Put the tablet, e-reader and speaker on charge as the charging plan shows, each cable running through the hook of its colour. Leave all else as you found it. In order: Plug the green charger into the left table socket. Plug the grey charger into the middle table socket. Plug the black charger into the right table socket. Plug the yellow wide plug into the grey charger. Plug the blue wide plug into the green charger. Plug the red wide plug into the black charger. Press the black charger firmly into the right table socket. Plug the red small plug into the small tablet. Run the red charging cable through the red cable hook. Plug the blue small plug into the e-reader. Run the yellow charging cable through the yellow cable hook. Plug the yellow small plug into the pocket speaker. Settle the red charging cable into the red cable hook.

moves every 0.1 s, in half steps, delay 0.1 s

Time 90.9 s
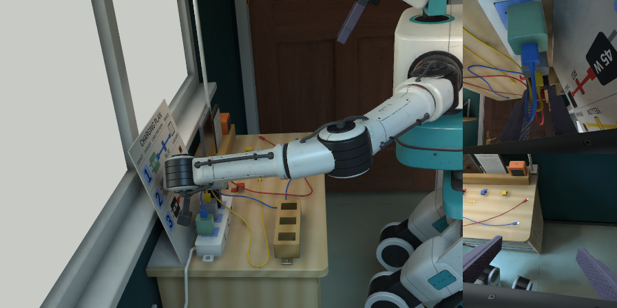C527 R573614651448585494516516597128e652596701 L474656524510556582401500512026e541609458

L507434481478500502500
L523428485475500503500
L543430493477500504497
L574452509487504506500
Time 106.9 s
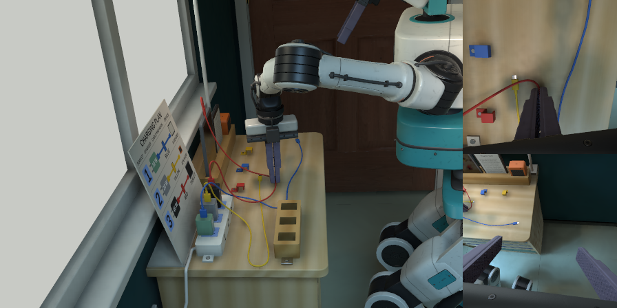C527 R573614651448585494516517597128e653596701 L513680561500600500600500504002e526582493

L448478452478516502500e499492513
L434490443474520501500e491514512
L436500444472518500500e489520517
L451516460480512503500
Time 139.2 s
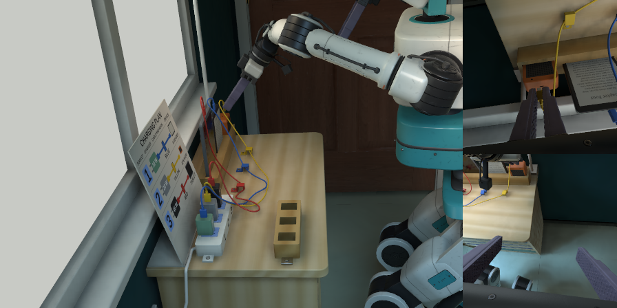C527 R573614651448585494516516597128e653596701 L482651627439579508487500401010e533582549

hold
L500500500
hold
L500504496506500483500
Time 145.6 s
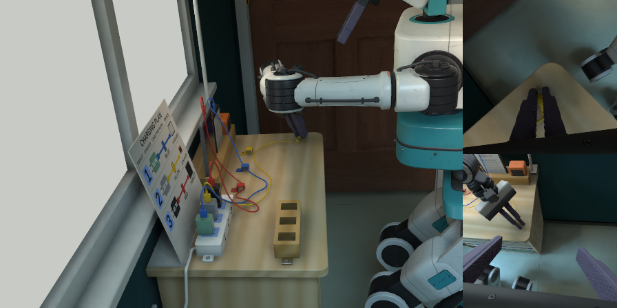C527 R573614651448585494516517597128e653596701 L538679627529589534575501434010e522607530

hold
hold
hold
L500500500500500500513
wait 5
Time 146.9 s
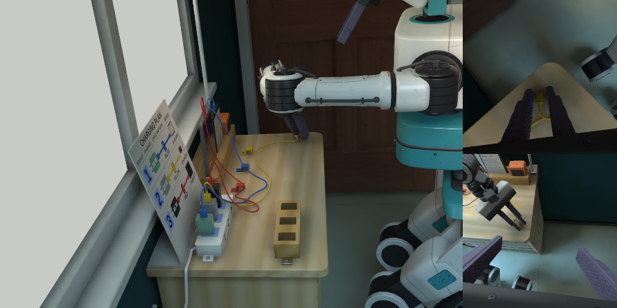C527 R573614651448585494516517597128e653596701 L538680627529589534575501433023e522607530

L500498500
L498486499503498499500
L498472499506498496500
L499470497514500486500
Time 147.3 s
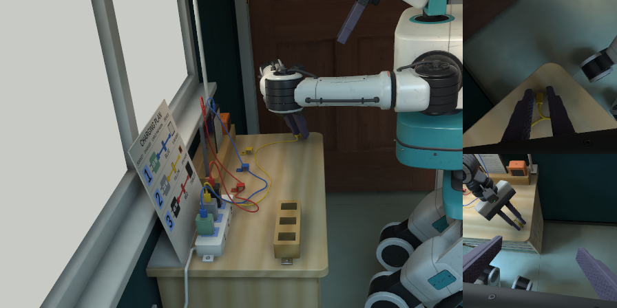C527 R573614651448585494516517597128e653596701 L538678627529589535575501434023e521607529

L499474497526500476500
L498476495532498472500
L496478494533496470500e501556441
L497482497526498476500
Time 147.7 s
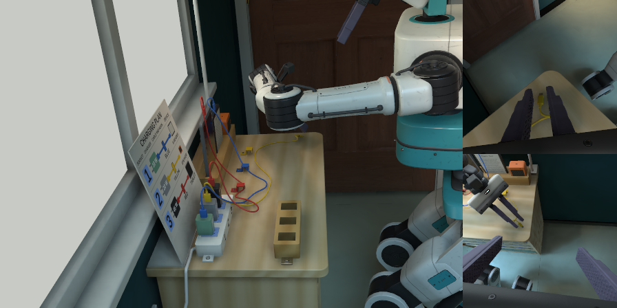C527 R573614651448585494516517597128e653596701 L538672626542576549576501435023e520614519

L497486497519498484500
L498492499510500491500
L498498499504500495500
hold
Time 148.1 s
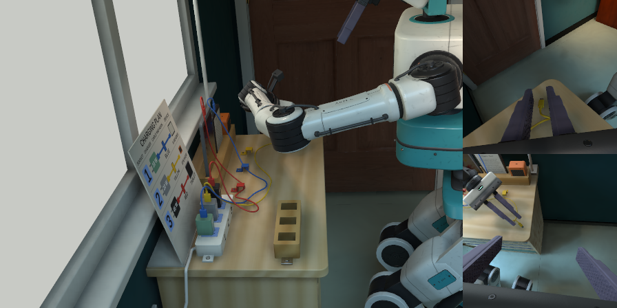C527 R573614651448585494516517597128e653596701 L537669625550562560577500436023e521622512

hold
L502502501493504506500
L502506501486508514500
L501508503480510520500
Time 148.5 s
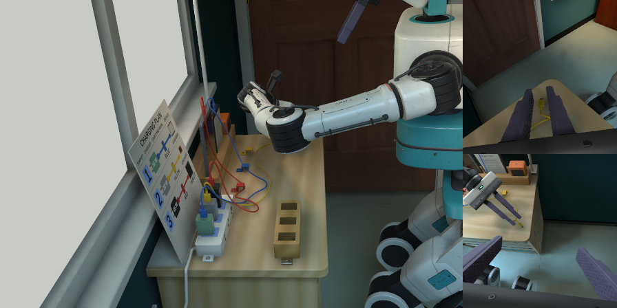C527 R573614651448585494516516597128e653596701 L537669625551563559576500435023e521622513

L501510503476512525500
L503510503473514526500
L501510503474514524500
L500518500480510518500e507470543
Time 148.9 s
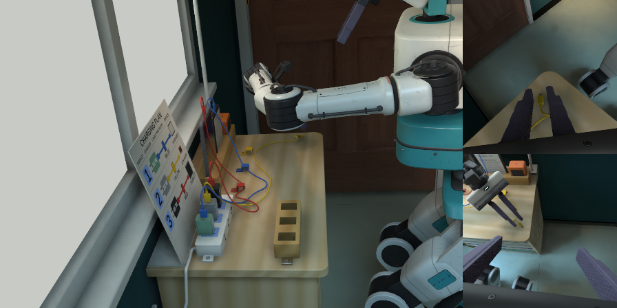C527 R573614651448585494516516597128e653596701 L538671626543580542570501428023e520612524

L500528500489506511500e505484526
L500530500496502505500e503502516
L500526500499500502477
L500516500
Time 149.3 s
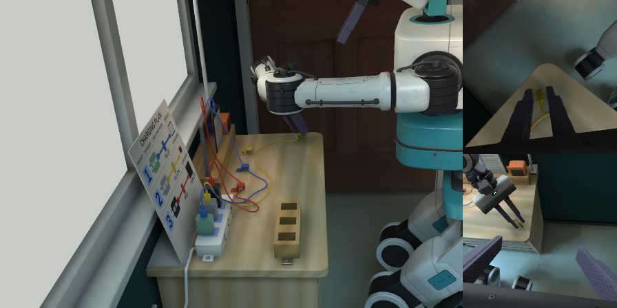C527 R573614651448585494516516597128e653596701 L538676626537588531566500424023e522609531

hold
hold
hold
hold
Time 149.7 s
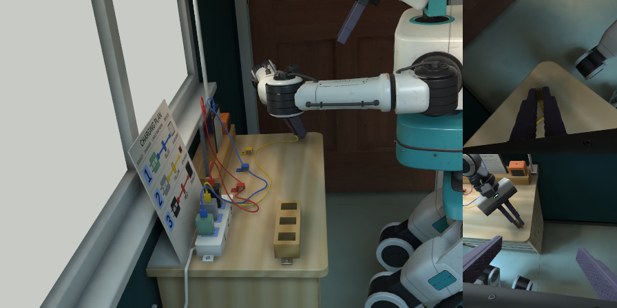C527 R573614651448585494516517597128e652596701 L538678626536588532566500425010e522610531

L500500500
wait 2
L486500503500492500500
L471498508500484500500
L462496511500478500500
L460496510500474500500
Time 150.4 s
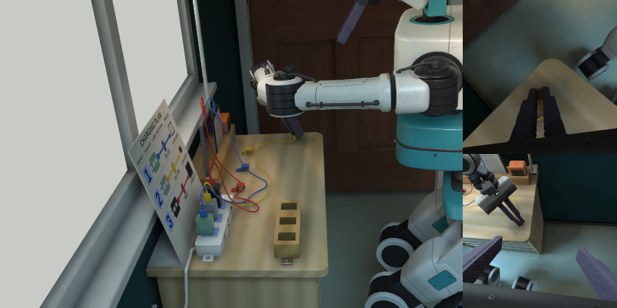C527 R573614651448585494516517597128e652596701 L535678627534588534570500429009e522610530

L460498510500472500500
L460500508500472500500
L463500507500472500500e498486493
L466500506500472500500
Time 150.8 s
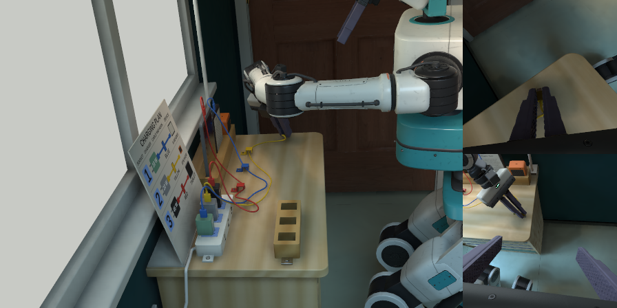C527 R573614651448585494516517597128e652596701 L526678629527588540583500445010e521609529

L470500506500476500500
L477502504499482502500
L487500501
L496498499500498500500
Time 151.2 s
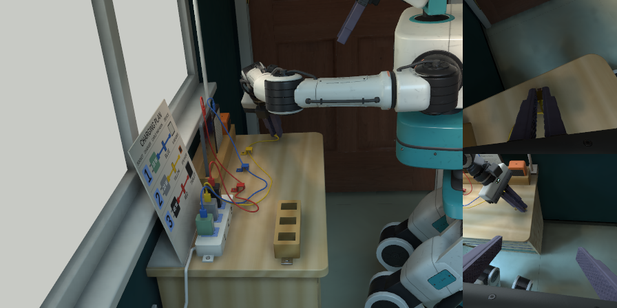C527 R573614651448585494516517597128e653596700 L519678631519588544592500461010e521607528

L500500500
hold
hold
hold
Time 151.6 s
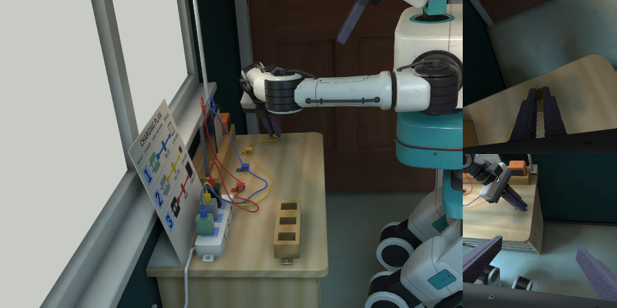C527 R573614651448585494516517597128e653596701 L519678631519588544592500462010e521607528

L492494499502490501500
L481488499504478500500
L471482498507470498500
L465480497507464498500
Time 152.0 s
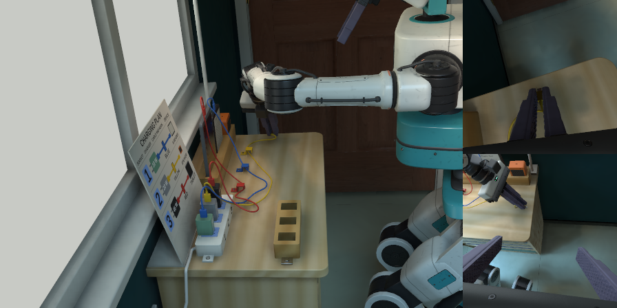C527 R573614651448585494516517597128e653596701 L516676630514587548596500472010e521606526

L460478498506462500500e498470476
Re495504502 L463476497505466504500e502464484
L467474496496486516500e504460500
L474474495487510529500e507458520
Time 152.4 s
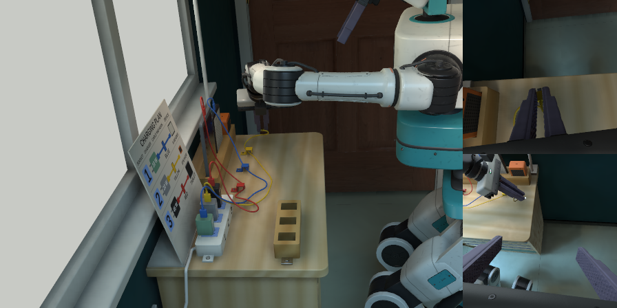C527 R573614651448585494516517597128e653596701 L508671630498585553600503497010e520600521

L482476495480528535500e510460530
L488480498478536536500e511466532
L488482498478538536500e512468530
L488480498478540536500e514466531
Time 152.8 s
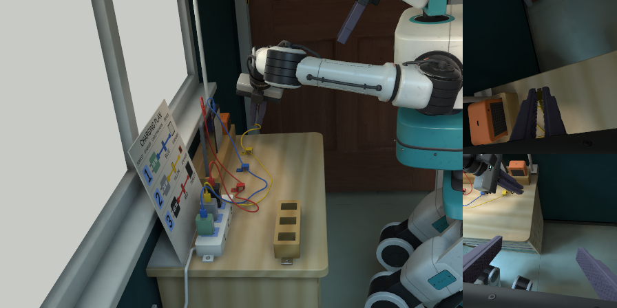C527 R573614651448585494516516597128e652597701 L504666629486589542593527474010e522592526

L490480498476540536500e515470529
L490478498476538536500e515472527
L488478498476538536500e516472525
L486480497475538533500e517472523
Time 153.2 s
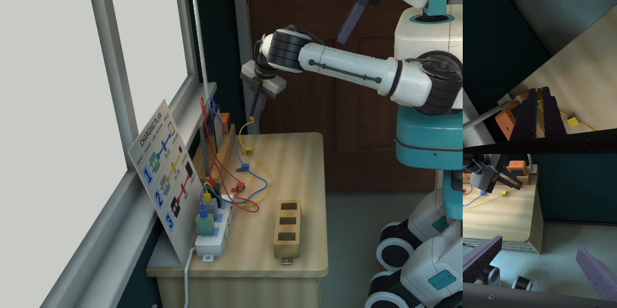C527 R573614651448585494516516597128e652597701 L501661628472590533569543442010e525585533

L484478496472538530500
L482478497468538528500
L480478497466538528500
L479478494464538527500
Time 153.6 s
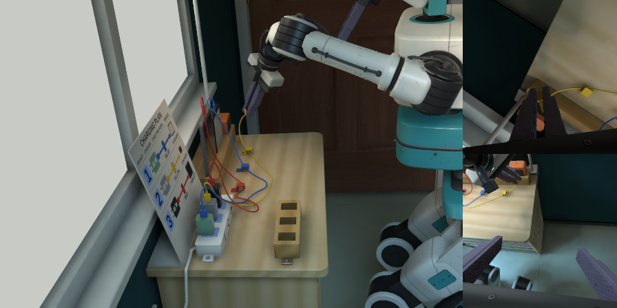C527 R573614651448585494516516597128e652596701 L498657628459588522538539416010e529580539

L479478494465538525500
L478478496465536525500
L475476497465536525500e522484527
L473480498465534523500e520486525
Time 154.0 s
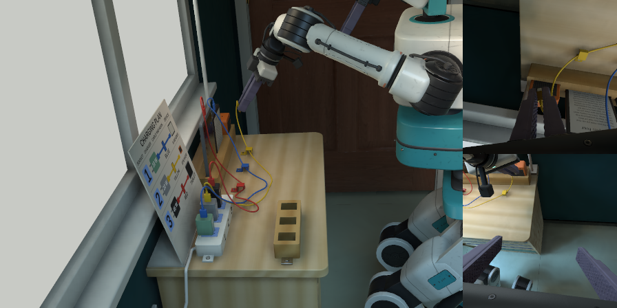C527 R573614651448585494516516597128e652597701 L493652627447584512505518402010e533577545

L461490500475526516500e510502519
L451502505485516511500e501516515
L453508506493508506500e496520511
L462508505e497516507
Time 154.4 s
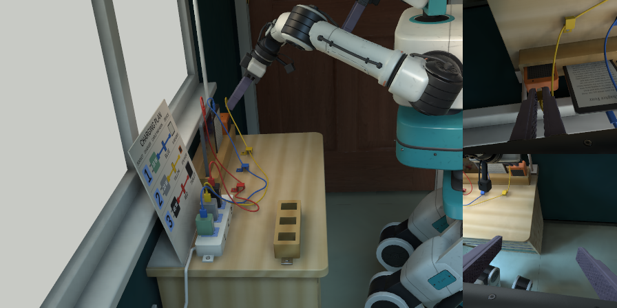C527 R573614651448585494516516597128e652597701 L484650627439579508487500401009e536577550

L480506503e499510504
hold
hold
L500506494514518473500
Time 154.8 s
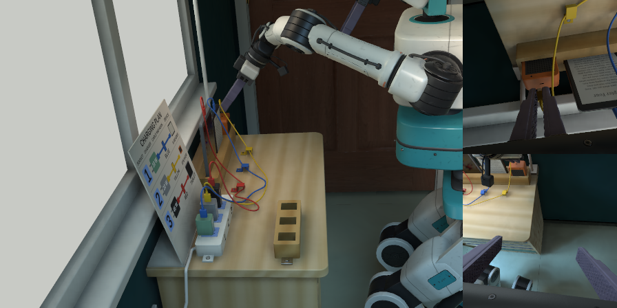C527 R573614651448585494516517597128e652597701 L480651628439579508486500401009e535580551

L499512491525532450500
L497510492521524463500
L500508500509508486500
L504506501
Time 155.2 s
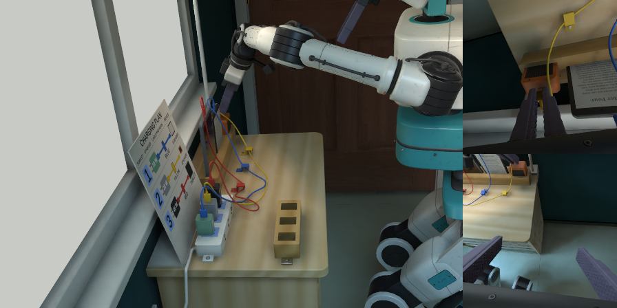C527 R573614650448585494516516597128e652597701 L480653626462589527473517405009e527584538

L499504497
L495504496
L494504493
L495504492
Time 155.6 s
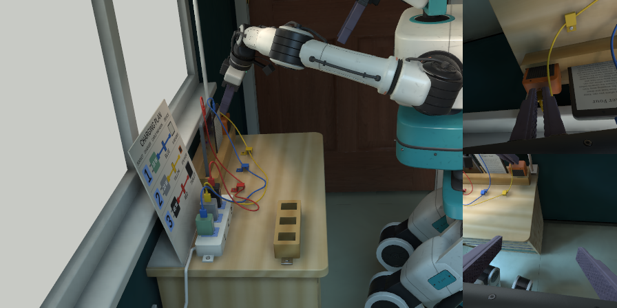C527 R574614651448585494516517597128e652597701 L480653626463589528473518405009e527584537

L495506492497500503500
L498506495492500514500
L503508499487498523500
L504508501482498525500
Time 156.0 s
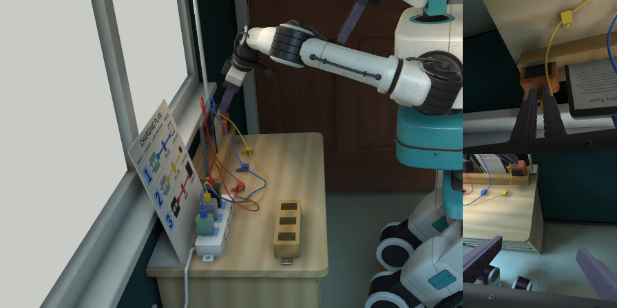C527 R573614651448585494516516597128e652597701 L479654626456586525472513405010e527583536

L506510502483500521500
L504510501491500514500
hold
L502508501
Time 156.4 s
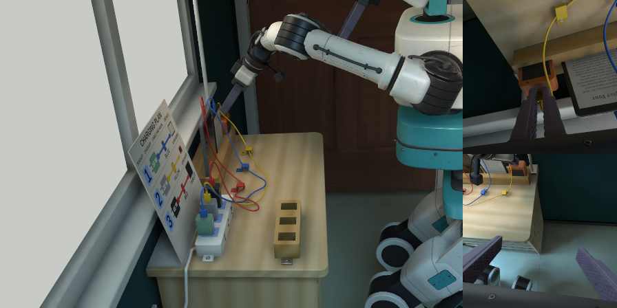C527 R574614651448585494516516597128e652597701 L480654626443580517472501404009e531580543

hold
hold
L504512501497500501500
L504516501496500505500
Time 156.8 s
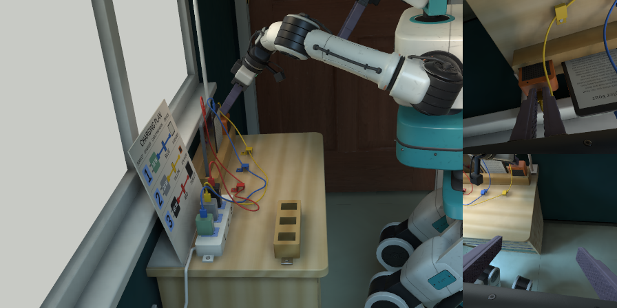C527 R574614651448585494516516597128e652597701 L480654626443581517472501404009e531580543

L506520502498502506500
L506522502499502502500e504498506
Le502502505
hold
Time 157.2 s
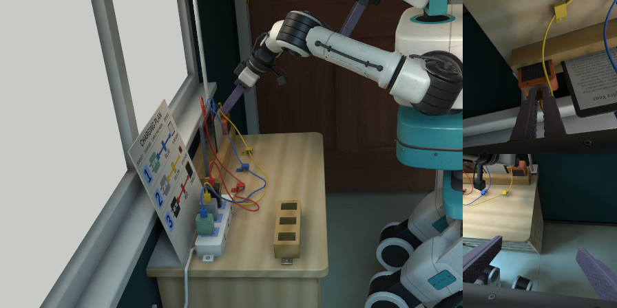C527 R574614650448585494516516597128e652597701 L480654626438577517472498404009e532579544

hold
L503524503496500494500
L503528503495500492500
L504530501500502489500
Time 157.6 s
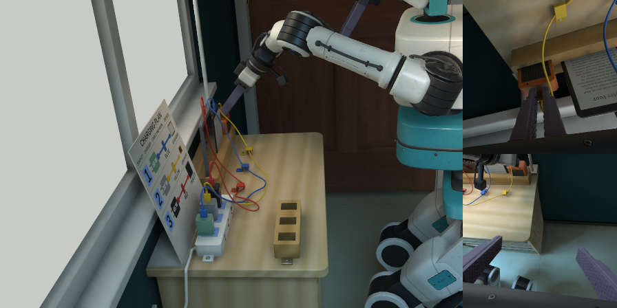C527 R574614650448585494516516597128e652597701 L480655626439578515472497404009e532580545

L504532501506502489500
L504530501
L504532501497500497500
L504534501494500498500
